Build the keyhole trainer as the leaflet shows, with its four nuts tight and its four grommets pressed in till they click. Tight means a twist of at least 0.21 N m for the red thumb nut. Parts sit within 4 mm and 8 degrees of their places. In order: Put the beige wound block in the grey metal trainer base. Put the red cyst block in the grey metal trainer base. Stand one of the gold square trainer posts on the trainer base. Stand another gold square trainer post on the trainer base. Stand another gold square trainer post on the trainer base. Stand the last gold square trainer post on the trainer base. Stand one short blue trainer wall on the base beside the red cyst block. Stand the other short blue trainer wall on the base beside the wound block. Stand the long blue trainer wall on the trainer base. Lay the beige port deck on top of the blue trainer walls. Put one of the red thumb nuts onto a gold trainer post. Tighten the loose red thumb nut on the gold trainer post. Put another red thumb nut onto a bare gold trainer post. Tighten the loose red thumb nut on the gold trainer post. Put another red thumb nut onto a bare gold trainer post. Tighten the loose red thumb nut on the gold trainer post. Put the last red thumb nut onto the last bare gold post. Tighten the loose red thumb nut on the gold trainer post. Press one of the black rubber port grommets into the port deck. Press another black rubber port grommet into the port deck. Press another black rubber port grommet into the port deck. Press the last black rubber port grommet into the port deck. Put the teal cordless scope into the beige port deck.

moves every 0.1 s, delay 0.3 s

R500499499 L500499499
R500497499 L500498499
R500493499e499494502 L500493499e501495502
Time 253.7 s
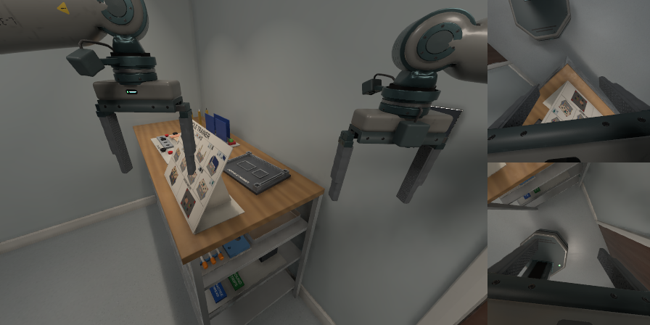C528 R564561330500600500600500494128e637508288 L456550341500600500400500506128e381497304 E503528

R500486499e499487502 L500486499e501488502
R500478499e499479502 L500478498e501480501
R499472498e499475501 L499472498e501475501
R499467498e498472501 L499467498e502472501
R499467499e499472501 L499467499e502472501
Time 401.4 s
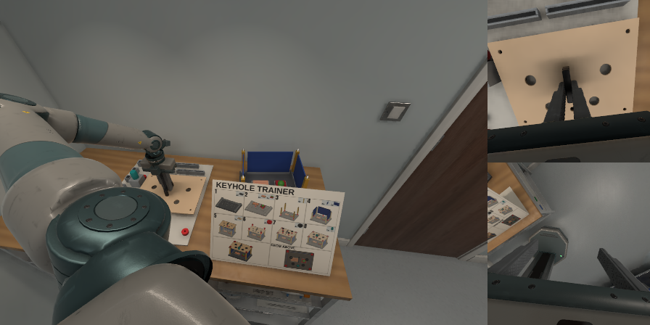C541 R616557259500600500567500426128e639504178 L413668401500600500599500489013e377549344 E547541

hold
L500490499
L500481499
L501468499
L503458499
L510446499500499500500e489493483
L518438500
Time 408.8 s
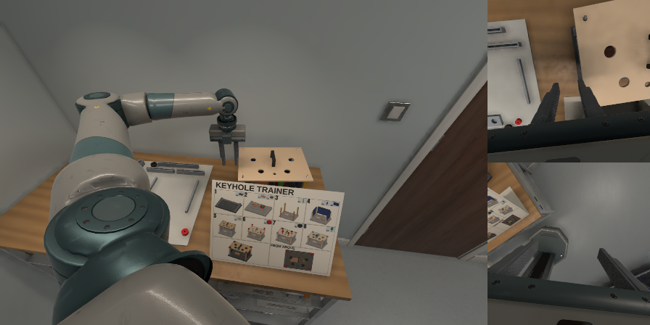C541 R616557259500600500567500426128e638504178 L482633401501600501600499496039e401556367 E547541

L453528453500502500500e465484466
L456528451
L459529449
L462531447499501500500
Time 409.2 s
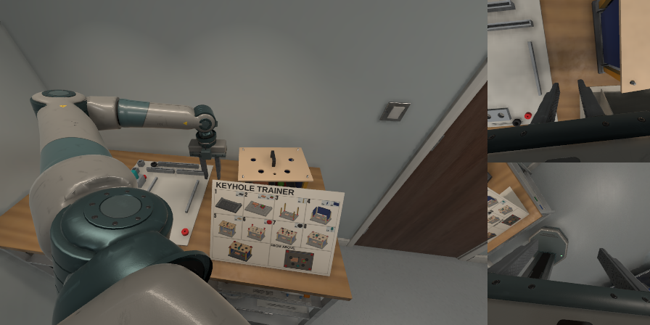C541 R616557259500600500567500426128e638505178 L465642388500600500600500495039e388550356 E547541

L466533446
L469535446499501500500e488490484
L473537449e492496490
L478538453500501500500
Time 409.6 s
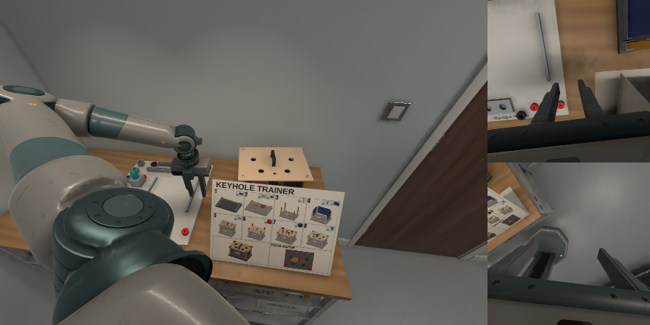C541 R616557259500600500567500426128e638504178 L452652373500600501600500494039e380545347 E547541

L486534462
L493527470
L498517481
hold
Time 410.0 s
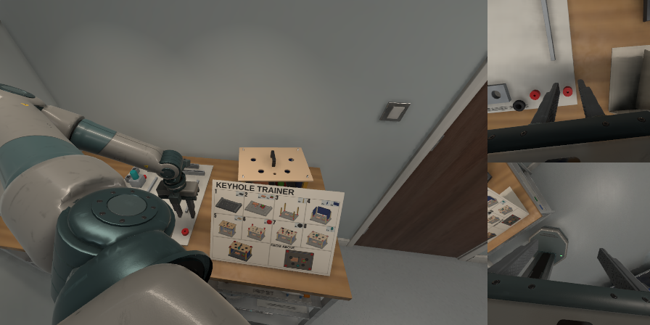C541 R616557259500600500567500426128e639505178 L444665358500600500600500493039e379545345 E547541

hold
hold
hold
hold
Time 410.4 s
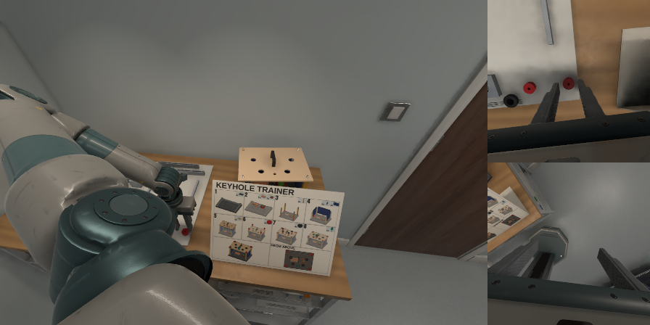C541 R616557259500600500567500426128e638505178 L443671352500600500600500492039e380546347 E547541

hold
hold
hold
L500500499
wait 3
L499502499
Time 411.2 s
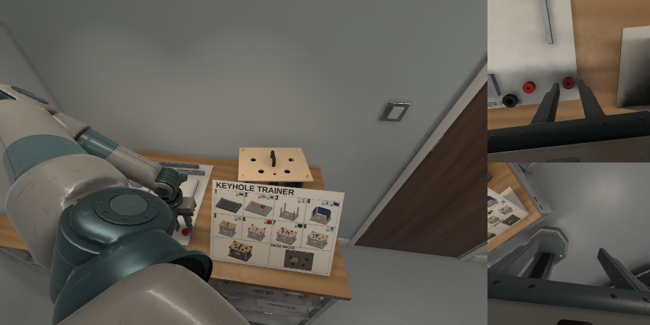C541 R616557259500600500567500426128e638505178 L443671352500600500600500492039e380546347 E547541

L498506499
L499509498
L499511498
L500512499
L500511499
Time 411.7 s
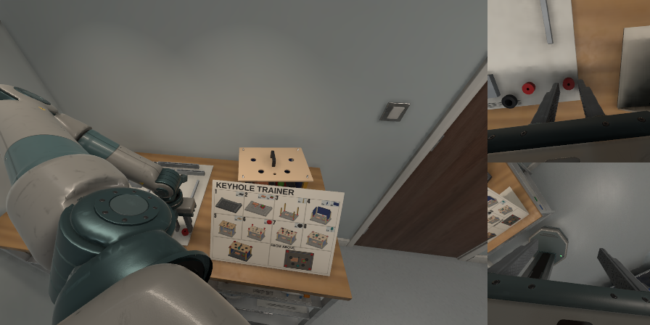C541 R616557259500600500567500426128e638505178 L442673352500600500600500493039e381547348 E547541

L500509499
hold
hold
L500501499
